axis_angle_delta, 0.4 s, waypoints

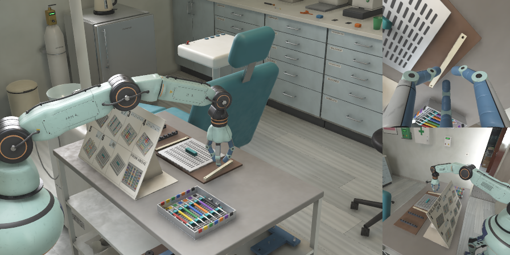R 650 -229 59, 0 0 -100, 18 -98 0, 25, tips 0 -21 146, 18 10 147, -18 11 147. Base. Camera -466 -1467 1015, 56 70 -44, 77 -63 -3

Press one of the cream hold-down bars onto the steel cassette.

position: 0.1 0.2 -1.0; rotation: 0.56 -0.77 0.29 0.3; gripper: 2.6; thumb: 0.0 0.1 0.0; index: 0.0 0.0 0.0; middle: -0.1 0.0 0.0
base: 0.0 -0.1 0.0
